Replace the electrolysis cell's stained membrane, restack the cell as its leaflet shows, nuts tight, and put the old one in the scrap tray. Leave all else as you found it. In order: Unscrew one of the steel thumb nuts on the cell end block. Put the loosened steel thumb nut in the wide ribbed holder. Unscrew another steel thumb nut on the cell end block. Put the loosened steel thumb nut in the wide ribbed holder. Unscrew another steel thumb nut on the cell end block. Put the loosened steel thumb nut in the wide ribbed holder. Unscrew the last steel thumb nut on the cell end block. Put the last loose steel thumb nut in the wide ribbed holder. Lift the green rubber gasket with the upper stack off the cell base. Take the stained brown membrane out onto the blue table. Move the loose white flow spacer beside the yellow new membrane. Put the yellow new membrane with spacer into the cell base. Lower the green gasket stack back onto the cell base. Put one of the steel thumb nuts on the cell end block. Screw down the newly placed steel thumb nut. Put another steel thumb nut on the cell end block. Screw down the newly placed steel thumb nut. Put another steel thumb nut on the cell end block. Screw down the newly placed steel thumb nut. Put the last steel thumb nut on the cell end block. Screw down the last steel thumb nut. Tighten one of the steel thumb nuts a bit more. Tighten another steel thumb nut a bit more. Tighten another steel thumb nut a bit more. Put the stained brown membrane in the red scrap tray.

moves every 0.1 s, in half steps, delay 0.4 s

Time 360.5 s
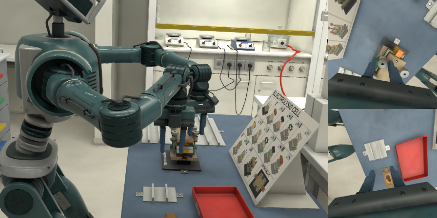C517 R516620526500600500600500502042e485577458 L538630593501600500405501468033e495572655

L500500500500502500467
hold
hold
hold
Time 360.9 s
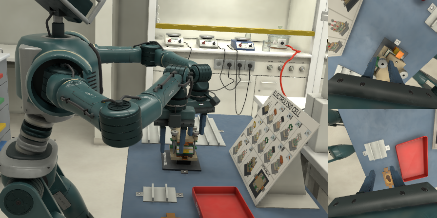C517 R516620526500600500600500502042e485577458 L538630593501600500406501465033e495572655

L502500501500524500500
L502500501500568500500
L502500501500604500500
L502500501500616500500
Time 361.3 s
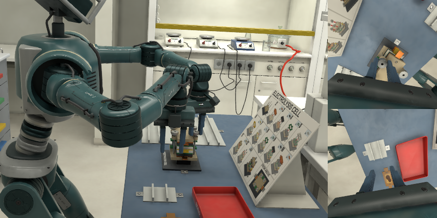C517 R516620526500600500600500502042e485577458 L538630593501600500406501466025e495572655

L502500501500618500500
L503500499500618500500
L503500499500618500500
L503500499500618500500
